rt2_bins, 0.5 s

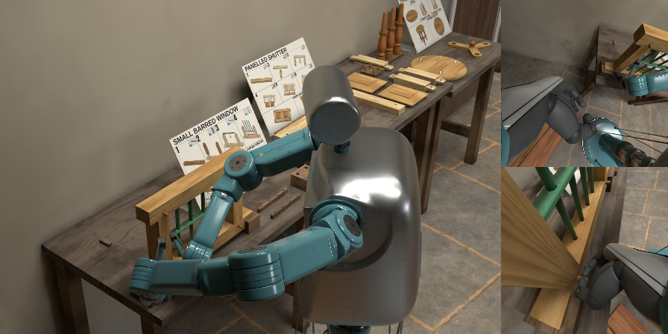R 530 -58 45, 75 0 -66, -44 -74 -50, 0, tips 18 36 107, 19 56 108, 7 44 66. L 415 264 289, -54 -60 -59, -79 14 59, 9, tips 18 -30 106, 18 -64 108, 6 -44 74. Base. Camera 58 1446 1387, 13 -84 -52, -99 -15 0

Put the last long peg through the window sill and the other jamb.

0 129 127 128 126 127 126 255 128 129 127 128 128 128 128 128 128 128 128 128 128 128 128 231 128 128 128 128 128 128 128 128 128 128 128 128
